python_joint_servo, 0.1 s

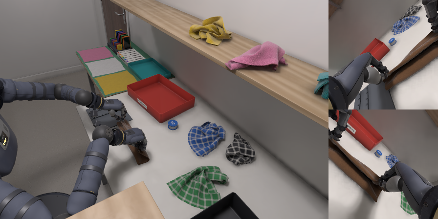R joints 65 45 -67 111 37 -66 48, 600 -134 876, 24 2 -97, 92 30 24, 0, tips 16 44 124, 22 53 127, 4 48 125, -13 47 122, -28 49 110. L joints 57 27 -60 112 18 -91 60, 582 73 875, 25 2 -97, -97 3 -25, 0, tips 15 -40 124, 24 -49 125, 7 -49 125, -10 -43 56, -22 -42 51. Torso joints 586. Base. Camera 429 -760 1588, 33 71 -62, 91 -42 1
right.servo_j([1.133, 0.777, -1.169, 1.940, 0.642, -1.156, 0.834])
right.gripper.move(0.000)
right.move_thumb(0.016, 0.044, 0.124)
right.move_index(0.022, 0.053, 0.127)
right.move_middle(0.004, 0.048, 0.125)
right.move_ring(-0.013, 0.047, 0.122)
right.move_little(-0.028, 0.049, 0.110)
left.servo_j([0.995, 0.471, -1.050, 1.958, 0.313, -1.584, 1.051])
left.gripper.move(0.000)
left.move_thumb(0.015, -0.040, 0.124)
left.move_index(0.024, -0.049, 0.125)
left.move_middle(0.007, -0.049, 0.125)
left.move_ring(-0.010, -0.043, 0.056)
left.move_little(-0.022, -0.042, 0.051)
torso.move(0.586)
base.move(0.000, 0.000, 0.000)

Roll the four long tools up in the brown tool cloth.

right.servo_j([1.091, 0.808, -1.169, 2.001, 0.580, -1.148, 0.876])
right.gripper.move(0.001)
right.move_thumb(0.020, 0.077, 0.106)
right.move_index(0.019, 0.029, 0.115)
right.move_middle(0.005, 0.039, 0.119)
left.servo_j([0.962, 0.485, -1.070, 2.015, 0.261, -1.598, 1.079])
left.move_thumb(0.020, -0.074, 0.106)
left.move_index(0.018, -0.032, 0.117)
left.move_middle(0.004, -0.032, 0.115)
left.move_ring(-0.010, -0.042, 0.056)
left.move_little(-0.021, -0.041, 0.051)
